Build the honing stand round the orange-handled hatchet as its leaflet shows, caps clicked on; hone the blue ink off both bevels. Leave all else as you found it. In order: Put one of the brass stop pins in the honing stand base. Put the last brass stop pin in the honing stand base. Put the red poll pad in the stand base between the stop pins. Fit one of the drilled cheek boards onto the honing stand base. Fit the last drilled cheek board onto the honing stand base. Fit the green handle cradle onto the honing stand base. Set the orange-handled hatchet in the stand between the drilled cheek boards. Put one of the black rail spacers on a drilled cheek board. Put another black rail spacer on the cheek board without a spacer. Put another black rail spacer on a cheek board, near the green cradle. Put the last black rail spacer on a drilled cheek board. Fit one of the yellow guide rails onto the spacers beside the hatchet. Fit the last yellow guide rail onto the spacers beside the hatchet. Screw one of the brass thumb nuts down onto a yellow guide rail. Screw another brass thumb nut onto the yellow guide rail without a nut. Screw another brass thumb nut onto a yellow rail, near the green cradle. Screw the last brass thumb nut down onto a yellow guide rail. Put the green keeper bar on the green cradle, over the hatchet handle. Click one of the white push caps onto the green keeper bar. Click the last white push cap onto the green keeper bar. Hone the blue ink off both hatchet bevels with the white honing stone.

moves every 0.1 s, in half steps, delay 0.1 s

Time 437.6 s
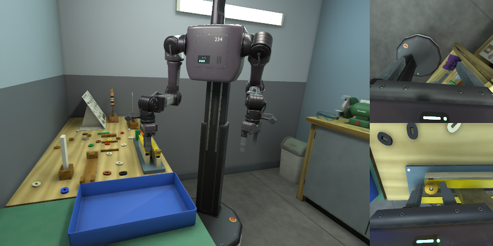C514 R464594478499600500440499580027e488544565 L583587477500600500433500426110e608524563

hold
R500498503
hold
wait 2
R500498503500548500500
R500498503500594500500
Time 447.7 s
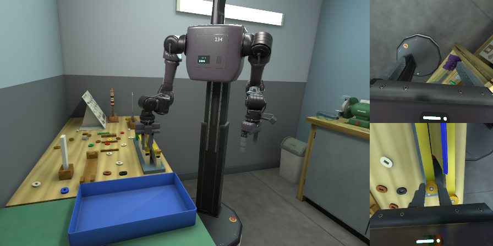C514 R464594479500600501598500520025e476543560 L583587477500600500432500426110e608524563

R499498499499456501500
R500498500499410501500
R501500501500392500500
R501500501500390500500
R501498501500390500500
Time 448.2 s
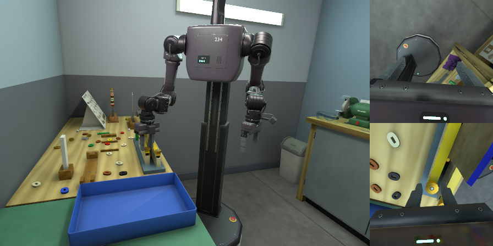C514 R464594478499600500557500582038e481544563 L583587477500600500433500426110e608524563

R501498501501390499500
R500500503501392499500
R501500501500392500462
R501498501500392500500
R501498501501400499500
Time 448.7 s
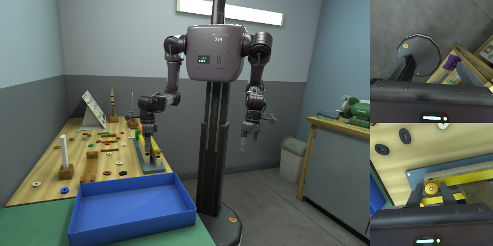C514 R464594478499600500458499591038e487544565 L583587477500600500433500426110e608524563

R500500503500438500500
R500500503500478500500
hold
hold
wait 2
R500500503500548500500
